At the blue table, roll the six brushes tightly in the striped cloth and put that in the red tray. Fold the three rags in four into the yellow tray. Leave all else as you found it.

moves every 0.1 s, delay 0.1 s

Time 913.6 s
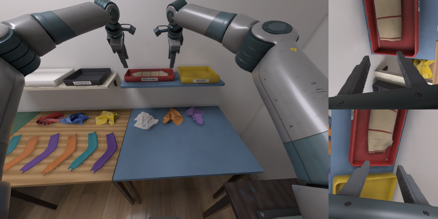C539 R508554428496586551491449585060e562516328 L438554425495586550508550414060e397517320 E500539

Re501495504 Le499495504
R501500498e502494505 Le499494504
Re502493505 Le499492504
Re502493505 Le499492504
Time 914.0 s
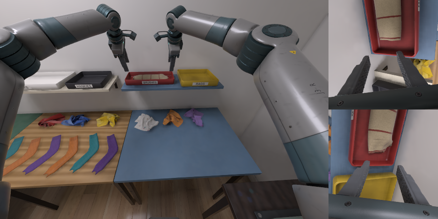C539 R508560428496586551492448585060e564518329 L438560425495586550508550414060e395519321 E500539

Re502493505 Le499491504
Re502492505 Le499491505
Re502491505 Le499491505
Re501491505 Le499491505
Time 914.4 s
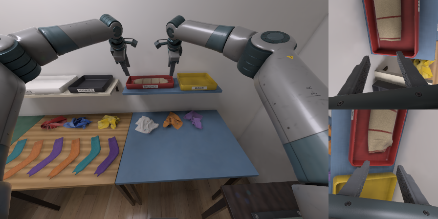C539 R508567428496586551492448585060e566522330 L438567425495586550508550414060e393523321 E500539

Re501492505 Le499491504
Re501492505 Le500491504
Re500491504 Le500491505
Re500491504 Le500490505
